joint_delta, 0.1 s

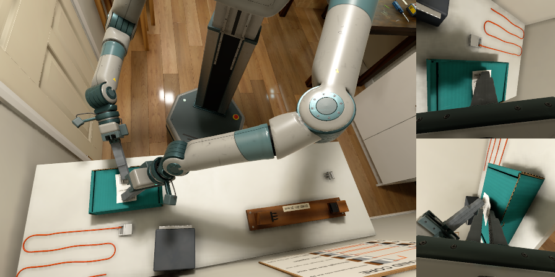R joints 7 25 -16 98 -124 37 58, 666 -182 87, 73 55 -41, -33 -24 -91, 14. L joints 76 4 -114 69 -125 26 132, 727 -151 81, 41 -50 -76, 49 -58 65, 0. Torso joints 848. Base. Camera 780 21 782, -43 2 -90, -27 95 15

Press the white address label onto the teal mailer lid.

R486513506514512499497500 L500499498497504499497500 B500500500
